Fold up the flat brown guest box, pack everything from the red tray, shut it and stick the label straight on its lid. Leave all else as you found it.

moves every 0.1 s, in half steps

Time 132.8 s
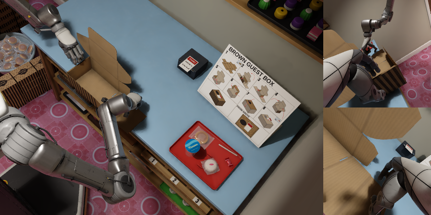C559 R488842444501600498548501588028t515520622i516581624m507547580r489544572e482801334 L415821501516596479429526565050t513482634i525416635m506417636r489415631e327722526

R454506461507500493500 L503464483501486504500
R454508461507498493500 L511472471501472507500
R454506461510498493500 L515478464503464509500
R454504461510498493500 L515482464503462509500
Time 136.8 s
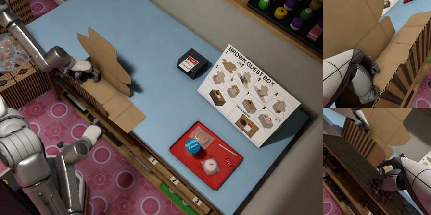C559 R450843408507597524537476589000t528589603i532624628m505543577r490539577e449801287 L433847487503600496406502466055t513485634i525414635m506414635r489414631e336762522

Rt500497499i500495503
Rt500499499r500501494
R500508511t500499501i500498501m501500498r500502495
R502526528504500499500t500499500e497520523
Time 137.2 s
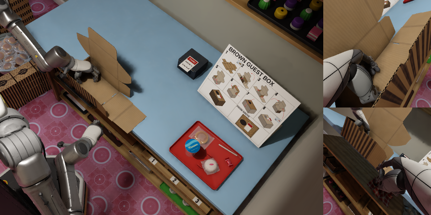C559 R450844409507597524537476589000t527586602i531619631m505543572r489540565e449802287 L433847487503600496406502466055t513484634i525414635m506414635r489414631e336762522

R503536547 L497512500
R501532557499500501500m500500498
R504520554496500501500 Lm500499500
R519508543
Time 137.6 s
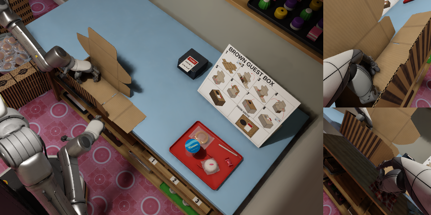C559 R451851420506597524538476589000t527586601i531619631m506543571r489541564e450810298 L433847487503600496406502466055t513485634i525414635m506414635r489414631e336762522

R530500535501498504500
R534498539505494511500
R530500543505492514500
R524500546504490516500
